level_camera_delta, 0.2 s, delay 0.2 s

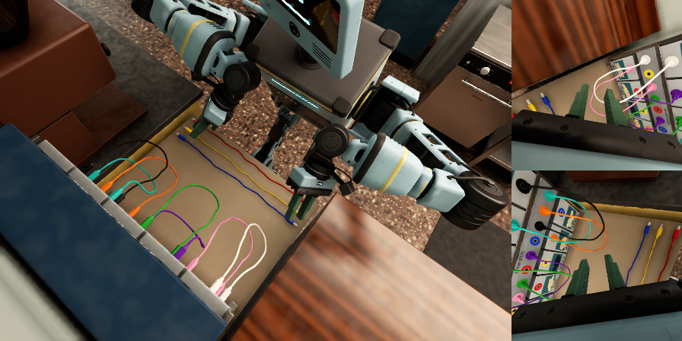R -121 652 446, -59 79 -18, 10 29 95, 28. L 146 672 216, -30 74 -61, -86 -48 -16, 28. Base. Camera 899, 6 89 45, 100 -7 0

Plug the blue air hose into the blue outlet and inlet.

R468555548514523501500 L508558525503471478500 B500500500
